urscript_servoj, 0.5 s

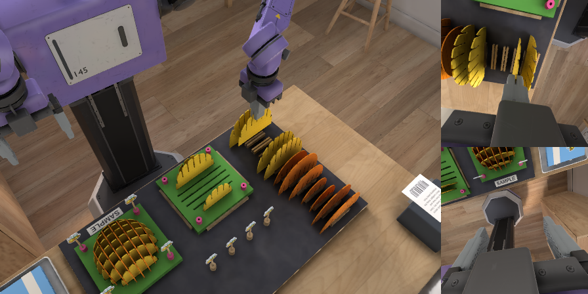R joints 153 59 60 127 91 116 -157, 339 -199 302, 0 0 -100, 0 -100 0, 94. L joints 142 64 40 126 -47 -92 -6, 407 264 142, 0 0 -100, -99 -10 0, 1. Torso joints 763. Base. Camera 849 -136 847, -47 31 -82, 56 83 -1
servoj([2.6781, 1.0241, 1.0556, 2.2156, 1.5937, 2.0199, -2.7415]) # right
rq_move(0) # right
servoj([2.4734, 1.1238, 0.6930, 2.1971, -0.8211, -1.6102, -0.1078]) # left
rq_move(252) # left
set_torso([0.763])
set_base([0.000, 0.000, 0.0000])

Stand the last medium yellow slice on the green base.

servoj([2.6769, 1.0226, 1.0565, 2.2165, 1.5945, 2.0178, -2.7387]) # right
servoj([2.3673, 0.7240, 0.8582, 1.9991, -0.6546, -1.5067, -0.0421]) # left
rq_move(255) # left
set_base([0.000, 0.000, 0.0002])
